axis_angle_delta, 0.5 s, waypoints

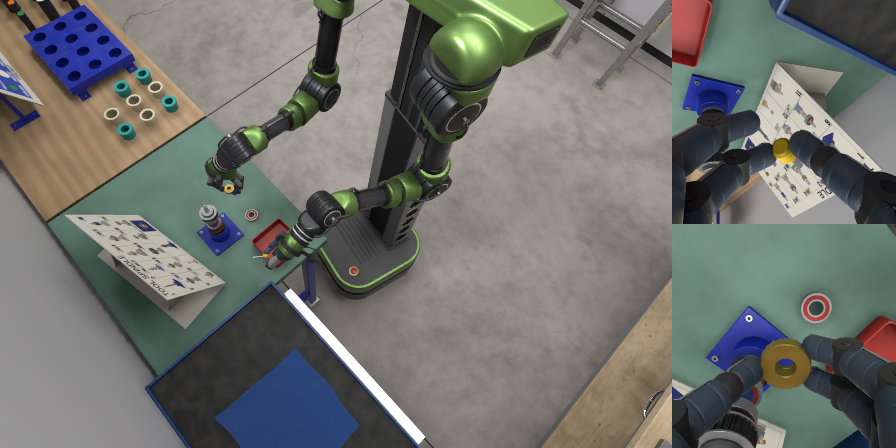R 525 -128 1035, 1 0 -100, -86 52 -1, 23, tips 0 -21 145, 12 20 147, -12 19 147. L 524 182 1131, 51 -27 -82, 75 61 26, 12, tips 0 12 146, 12 -24 147, -12 -11 147. Base. Camera 592 595 2257, -23 -33 -92, -86 51 3

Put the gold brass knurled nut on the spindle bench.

right position: -6.9 -3.0 -12.8; rotation: 0.00 0.05 -1.00 10.9; gripper: 0.9; thumb: 0.0 0.8 -0.2; index: 0.0 -0.6 -0.2; middle: 0.0 -0.5 -0.1
left position: 0.0 0.0 0.0; gripper: 0.0; thumb: 0.0 -0.7 -0.2; index: 0.0 -0.1 0.0; middle: 0.0 1.2 -0.4
base: 0.0 0.0 0.0
